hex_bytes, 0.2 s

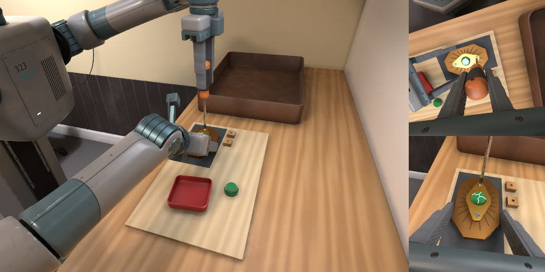R -29 427 561, 24 63 74, 95 0 -31, 88. L -5 265 624, 0 100 0, 45 0 89, 33. Base. Camera 1256, -1 58 81, 100 2 0

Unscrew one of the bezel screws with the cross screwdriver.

80080080080080080064D8078058407EF7FF6D9FFF800800800
